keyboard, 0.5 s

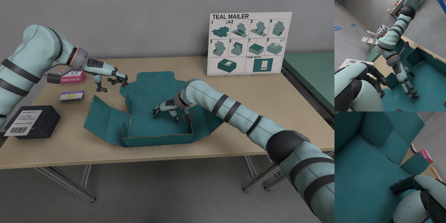R -5 513 409, -2 100 1, -95 -2 30, 81, tips 13 -7 103, 18 90 104, 3 90 105. L -167 335 389, 19 98 2, -97 19 -15, 32, tips 13 -9 91, 13 -70 92, 5 -37 62. Base. Head 0 42. Camera 526, 0 75 66, 100 0 0

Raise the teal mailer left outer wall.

R> middle 0 -1 1 L> a8 r5 w7 q1 j2 x1
